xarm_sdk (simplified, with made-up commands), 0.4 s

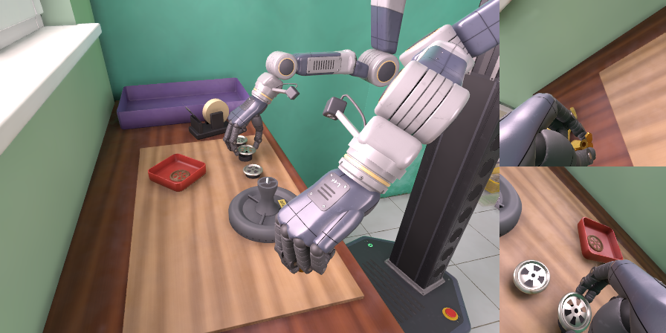R 483 -255 48, 0 0 -100, 100 -3 0, 45, tips 15 16 124, 24 77 125, 6 75 125, -10 41 58, -21 41 52. L 645 214 146, 0 0 -100, -100 8 0, 0, tips 15 -37 124, 16 -58 125, 7 -45 63, -10 -43 56, -22 -42 51. Base. Camera 841 435 477, -40 -74 -54, -88 48 -1
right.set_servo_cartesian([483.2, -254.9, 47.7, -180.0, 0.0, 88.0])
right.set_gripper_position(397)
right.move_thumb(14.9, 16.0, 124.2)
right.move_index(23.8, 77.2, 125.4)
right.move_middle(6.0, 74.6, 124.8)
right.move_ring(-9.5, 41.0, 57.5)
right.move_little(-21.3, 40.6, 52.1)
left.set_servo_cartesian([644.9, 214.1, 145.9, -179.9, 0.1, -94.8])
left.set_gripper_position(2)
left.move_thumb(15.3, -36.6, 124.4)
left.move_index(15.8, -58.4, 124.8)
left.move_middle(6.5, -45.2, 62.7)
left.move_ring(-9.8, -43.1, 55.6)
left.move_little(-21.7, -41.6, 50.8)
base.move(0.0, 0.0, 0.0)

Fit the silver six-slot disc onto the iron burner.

right.set_servo_cartesian([509.5, -190.6, 97.3, -180.0, 0.1, 92.8])
right.set_gripper_position(265)
right.move_thumb(15.8, 23.6, 123.5)
right.move_index(22.9, 72.8, 125.3)
right.move_middle(6.0, 70.4, 123.9)
right.move_ring(-10.5, 42.0, 56.5)
right.move_little(-21.0, 40.7, 51.9)
left.set_servo_cartesian([644.8, 214.2, 146.0, -179.8, 0.0, -94.8])
left.set_gripper_position(0)
left.move_thumb(16.2, -51.3, 119.6)
left.move_index(17.7, -44.5, 119.3)
left.move_middle(6.5, -45.2, 62.6)
left.move_ring(-9.9, -43.3, 55.2)
left.move_little(-21.0, -40.7, 51.5)
base.move(0.1, 0.0, 0.0)
